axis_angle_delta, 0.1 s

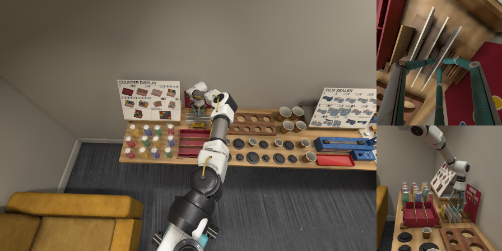R 347 -782 46, 0 0 -100, 48 -88 0, 21, tips 0 -17 200, 15 9 200, -14 9 199. Base. Head -59 60. Camera 9 -72 1212, 26 -43 -87, -86 -52 0

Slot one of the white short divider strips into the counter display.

position: -0.1 0.0 0.1; gripper: 2.2; thumb: 0.0 0.0 0.0; index: 0.0 0.0 0.0; middle: 0.0 0.0 0.0
base: 0.0 0.0 0.0
